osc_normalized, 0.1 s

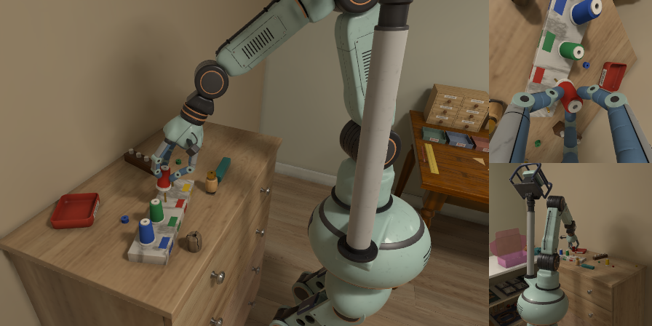R 359 357 120, 27 36 -90, 87 31 38, 23, tips 0 -19 147, 17 10 146, -18 10 146. Base. Camera -140 821 563, 44 -73 -52, -84 -55 6

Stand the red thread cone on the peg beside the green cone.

[0.008, 0.003, -0.037, -0.054, 0.044, 0.037, 0.88, 0.000, 0.000, 0.000, 0.000, 0.000, 0.000, 0.000, 0.000, 0.000, 0.000, 0.000, 0.000]
